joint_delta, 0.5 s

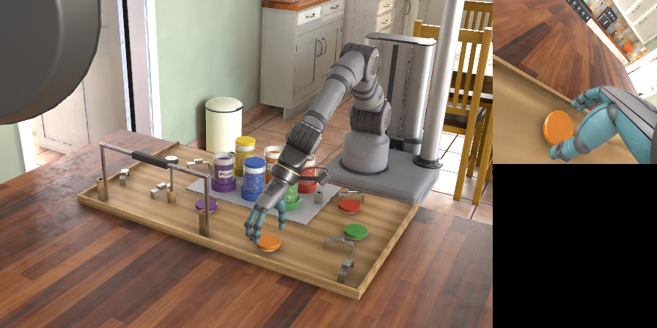R joints -4 35 -5 82 -19 30 35, 633 -18 49, 0 0 -100, 94 -34 0, 66, tips 12 0 105, 21 78 105, 5 78 105. Torso joints 533. Base. Camera 1581 474 705, -78 -46 -42, -51 86 2

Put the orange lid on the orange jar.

R494515492511494475513496t500502500i499499500m500498500 B500500500
